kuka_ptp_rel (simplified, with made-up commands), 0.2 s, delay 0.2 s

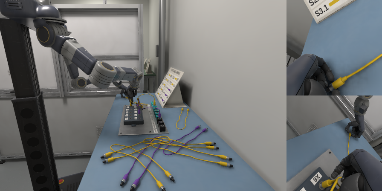R joints 37 56 -91 75 90 -55 -63, 482 -48 78, 6 4 -100, 0 100 4, 10, tips 14 29 124, 15 65 125, 7 43 73, -10 40 65, -21 39 59. L joints -7 18 33 73 4 -53 -23, 544 315 -2, 0 1 -100, -100 -10 0, 10, tips 18 -29 106, 17 -65 108, 7 -43 74, -10 -40 66, -22 -39 60. Torso joints 726. Base. Camera 190 -1059 405, 34 90 -26, 93 -36 -1

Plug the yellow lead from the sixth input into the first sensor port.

R: PTP_REL {A1 0.18, A2 0.58, A3 0.45, A4 0.71, A5 0.08, A6 -0.67, A7 0.68}
R: GRIP(9.7)
R: SET_thumb({thumb_x 0.4, thumb_y 1.2, thumb_z 0.0})
L: PTP_REL {A1 0.00, A2 0.01, A3 -0.02, A4 -0.36, A5 0.00, A6 0.34, A7 -0.01}
L: GRIP(10.3)
